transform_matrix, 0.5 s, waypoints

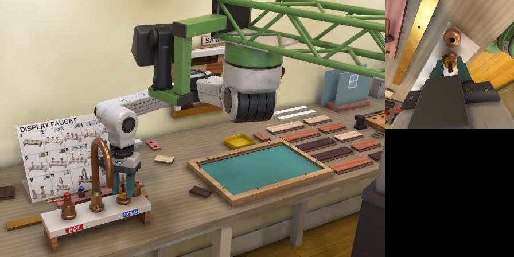R 643 155 904, 0 0 -100, -89 -45 0, 35. Base. Camera -320 948 1670, 60 -68 -41, -74 -67 3
matrix: 0.447 -0.895 -0.002 0.643 -0.895 -0.447 0.001 0.155 -0.002 0.001 -1.000 0.904; gripper: 0.035
base: 0.000 0.000 0.000

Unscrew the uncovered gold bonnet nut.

matrix: 0.882 -0.471 0.003 0.643 -0.471 -0.882 0.006 0.155 0.000 -0.006 -1.000 0.904; gripper: 0.000
